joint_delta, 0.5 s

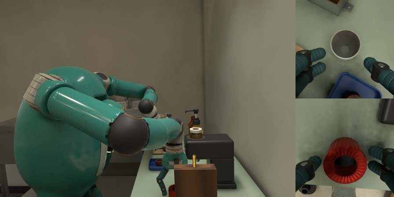R joints 70 46 -76 107 -108 80 -114, 398 -117 30, 1 1 -100, 99 16 1, 66, tips 0 -42 146, 12 41 147, -12 41 147. L joints 64 57 -73 136 -140 101 27, 384 205 98, 47 23 -85, 45 -89 0, 53, tips 0 36 145, 12 -34 146, -12 -35 147. Torso joints 485. Base. Camera 394 -868 460, -10 99 -12, 99 10 -6

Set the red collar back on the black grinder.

R500501500501500500500469t500510500i500491500m500491500 L500500500500500500500501t500500500i500500500m500499500 B500500500
